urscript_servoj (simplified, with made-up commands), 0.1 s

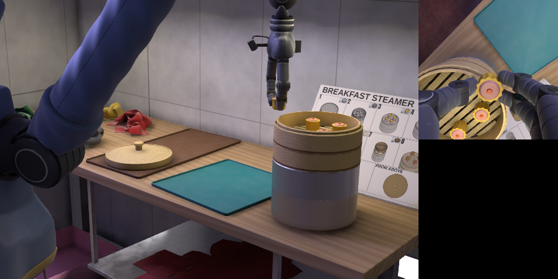R joints 11 143 -12 106 -76 50 78, 461 -674 1117, 0 0 -100, 92 40 0, 26, tips 0 -26 176, 15 23 178, -15 24 178. Torso joints 435. Base. Camera -1017 -1061 1455, 89 35 -28, 37 -93 0
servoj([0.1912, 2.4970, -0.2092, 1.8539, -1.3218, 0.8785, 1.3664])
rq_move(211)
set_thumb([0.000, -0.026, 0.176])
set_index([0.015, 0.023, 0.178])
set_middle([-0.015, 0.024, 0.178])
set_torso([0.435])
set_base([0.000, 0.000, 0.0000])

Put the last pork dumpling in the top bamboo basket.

servoj([0.2247, 2.5102, -0.3029, 1.8293, -1.3266, 0.8811, 1.2794])
rq_move(236)
set_thumb([0.000, -0.020, 0.175])
set_index([0.015, 0.018, 0.177])
set_middle([-0.015, 0.019, 0.177])
set_base([0.000, 0.000, -0.0002])
